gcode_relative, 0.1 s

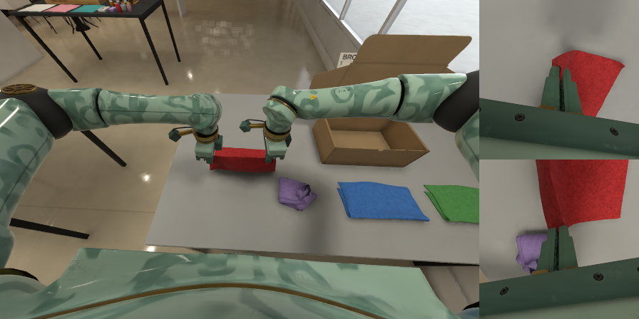R 439 -78 134, 1 1 -100, 100 8 1, 3. L 434 123 119, 0 8 -100, 100 -1 0, 2. Base. Head 3 56. Camera 131 4 578, 56 3 -83, 5 -100 0

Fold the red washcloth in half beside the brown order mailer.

T1 G91 G1 X0.0 Y0.0 Z0.0 A0.0 B0.0 C0.0 S0.0
T2 G91 G1 X0.4 Y-0.1 Z0.4 A0.0 B0.0 C0.0 S0.0
